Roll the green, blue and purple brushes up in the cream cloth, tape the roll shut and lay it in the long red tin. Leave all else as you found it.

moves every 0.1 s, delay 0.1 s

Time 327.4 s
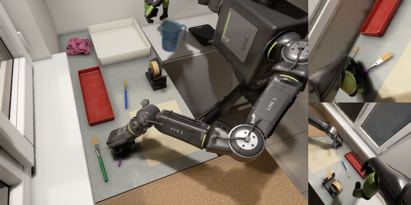C550 R505610447493600495422491438020t517522606i517572608m506543574r490540566l478539559e518595534 L469687348498598479600500493011t518472606i518437607m506456574r491460566l479461559e562630321

Lt500497500i500504501
Lt500497500i500504500
Lt500497500i500505500
Lt500497500
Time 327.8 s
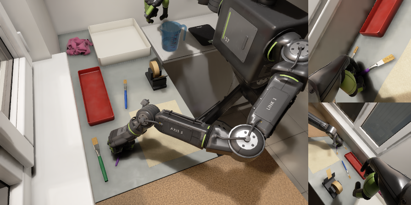C550 R505610447493600495422491438020t517522606i517572608m506543574r490540566l478539559e518595534 L469687348498598479600500493005t517468606i518441607m506456574r491460566l479461559e562630321

L501498500t500499500i500504501
L501496500t500500499i500501500
L501493499t500498498i500502498m500500498r499500499l500500499
L501491499t501495497i501504496m500500497r500500497l500500497
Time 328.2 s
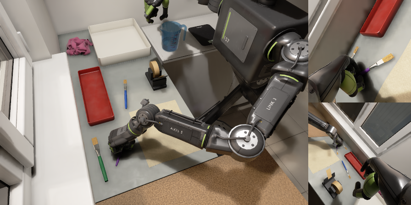C550 R505610447493600495422491438020t517522606i517572608m506543574r490540566l478539559e518595534 L469687348499598479600500493002t517467607i518444608m506456574r491460566l479461559e562629321

L501489500t501497499i501503498m500500497l501500497
L501489500t500498500i500502499m500500497r500500497
L501492500m500500497r500500497l501499498
Li500503500m500500497
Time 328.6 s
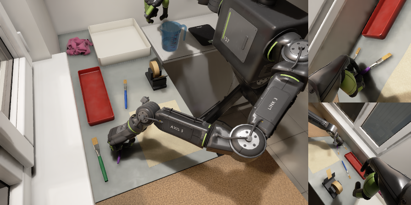C550 R505610447493600495422491438020t517522606i517572608m506543574r490540566l478539559e518595534 L469683348498598479600500493000t518465606i519444607m507456571r491460563l479461556e562628320

Lm500500497r500499498
Lt500498499i501503499l500499499
L500498500m500500499
L497493500500503500500t500499500i500501500m500500501
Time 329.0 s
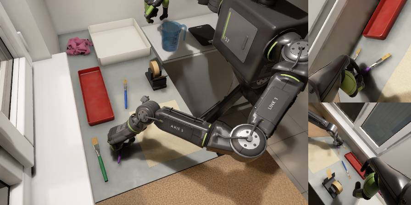C550 R505610447493600495422491438020t517522606i517572608m506543574r490540566l478539559e518595534 L469683348498598479600500493000t518466606i519445608m507456567r491459560l479460555e562628320

L493488500500506500500t500501500i499499500r500501501l500501501
L492487499500507500500t500504500i499496500
L494490499500506500500t500506500i499494499
L497494500t499512501i498485499m500500502r500500502l500500502
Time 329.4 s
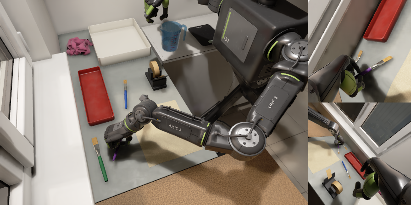C550 R505610447493600495422491438020t517522606i517572608m506543574r490540566l478539559e518595534 L466679348497598479599500486002t518467606i518443608m507456568r491460561l479460555e561626321

L500497500t499509501m500501503r500499503l500501502
Li499491500m500500505r499499503l501501502
Lt500501499r500500502l500500502
Lr500500502l500500502
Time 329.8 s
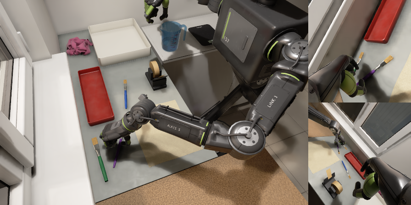C550 R505610447493600495422491438020t517522606i517572608m506543574r490540566l478539559e518595534 L465677348497598479599500483020t517478607i517429607m507457571r490460564l479461557e560625321

Lm500500501r500500502
Ll500500501
hold
hold
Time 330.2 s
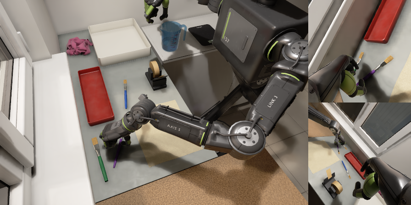C550 R505610447493600495422491438020t517522606i517572608m506543574r490540566l478539559e518595534 L465678347497598479599500483020t517478606i517428607m507457574r490460566l478461559e560625321

L501510499
L500520498500498500500e499506504
L500520498
L500514498
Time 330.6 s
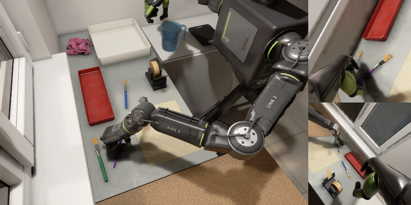C550 R505610447493600495422491438020t517522606i517572608m506543574r490540566l478539559e518595534 L465682347497598479599499484020t517478606i517428607m507457574r490460566l478461559e560626322

L501510499
L501507499
L501503500
hold
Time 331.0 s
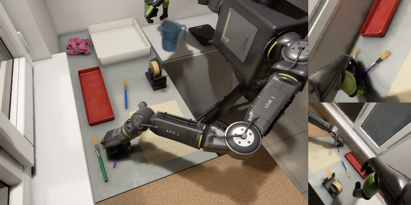C550 R505610447493600495422491438020t517522606i517572608m506543574r490540566l478539559e518595534 L465687347497598479599500485020t517478606i517429607m507457574r490460566l478461559e560628323

hold
Lt500495500i500504501
hold
L502500500i500504501
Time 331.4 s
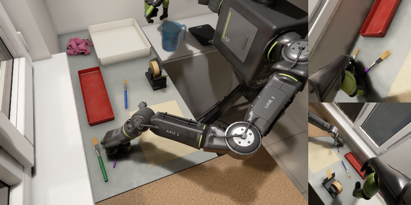C550 R505610447493600495422491438020t517522606i517572608m506543574r490540566l478539559e518595534 L465687347497598479599500485017t517476606i517430607m507457574r490460566l478461559e560629323

L502500500500499500500i500505500
Lt500499500
Lt500499500i500505500
Lt500498500i500504500
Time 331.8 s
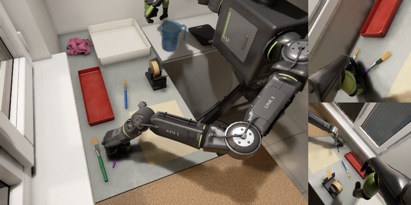C550 R505610447493600495422491438020t517522606i517572608m506543574r490540566l478539559e518595534 L465687347497598479599500486012t517472606i518435607m507457574r490460566l478461559e560629323

L502500499t500497501i500504501
Lt500496500i500504501
Li500504501
Lt500497500i500505501
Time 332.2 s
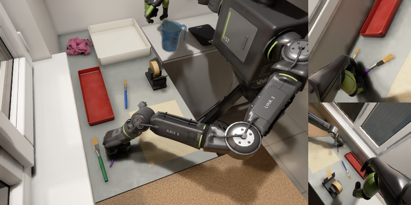C550 R505610447493600495422491438020t517522606i517572608m506543574r490540566l478539559e518595534 L465687347497598479599500486006t517469607i518440608m507457574r490460566l478461559e560629323

Lt500497500i500505500
Lt500501500i500505500
Li500501500
Lt501498499i501502499r500500499
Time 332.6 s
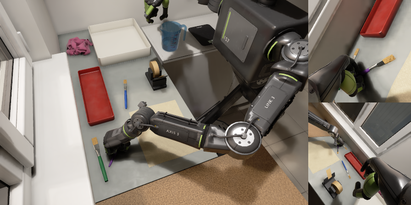C550 R505610447493600495422491438020t517522606i517572608m506543574r490540566l478539559e518595534 L465687347497598479599500486002t517468607i519444608m507457574r490460566l478461559e560629323

Lt501494498i501503498m500500497r500500497l501500497
Lt501494497i501505497
Lm500500497r500500497
Lt500495498i501506497m500500497r500500497l501499497
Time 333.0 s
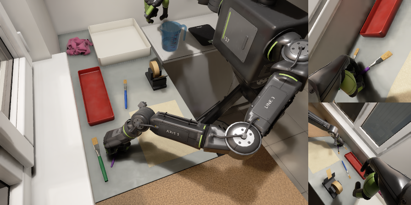C550 R505610447493600495422491438020t517522606i517572608m506543574r490540566l478539559e518595534 L465687347497598479599500486000t518465605i519444607m507457571r490460563l479461557e560629323

Lm500500497
Lm500500497r500500497
Lm500500497r500500497l500500498
hold
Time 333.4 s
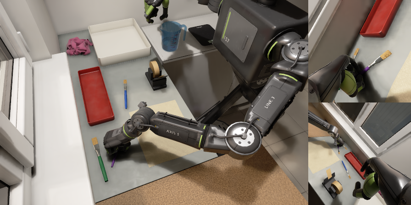C550 R505610447493600495422491438020t517522606i517572608m506543574r490540566l478539559e518595534 L465687347497598479599500486000t518465605i519444607m507456568r490460560l479460554e560629323

Lm500500497r500499497l500500498
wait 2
Lt500496499m500499498r499499499l500499499
L502499500
L502496500
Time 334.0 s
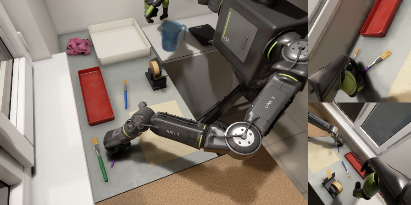C550 R505610447493600495422491438020t517522606i517572608m506543574r490540566l478539559e518595534 L465687347497598479599500486000t518465605i519444607m507456563r490459557l479459551e560629323

L501493500i501507497r500498499l500499500
L500490500t500497499i501506497
L501489500t500499499i500504498r500499500
L501489499i500503498m500500502r500501501l500500501
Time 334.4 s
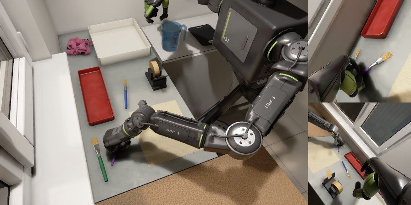C550 R505610447493600495422491438020t517522606i517572608m506543574r490540566l478539559e518595534 L465685347497598479599500486000t518466606i519445608m507455563r490457556l478458551e560628322

L501493500m500500503r500501502l501501502
Lr500501502
Lm500500502r500500502
hold
L502497500
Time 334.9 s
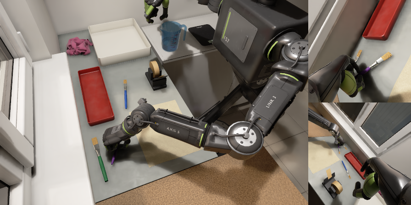C550 R505610447493600495422491438020t517522606i517572608m506543574r490540566l478539559e518595534 L465683347497598479599500486000t518466606i519445608m507456566r490458558l479459553e560627322

L507489501500498501500
L513480504500495502500
L525476509501490503500
L537478513501486504500t500499500l500500501
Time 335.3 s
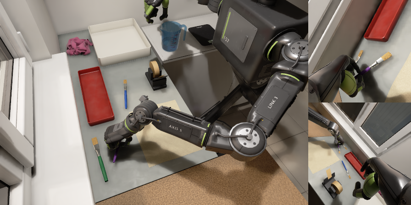C550 R504610447493600495422491438020t517522606i517572608m506543574r490540566l478539559e518595534 L467679348496598479599501489000t518466606i519445608m507456566r490458559l479459553e562626320

L543485515500484505500t500498499i501504497e516500488
L543492516499483505500i501505497m500500499r500500499l500500499
L543499516499482504500t500497498m500500498r500500498l500499498
L542505516499483504500t500496498i501506497
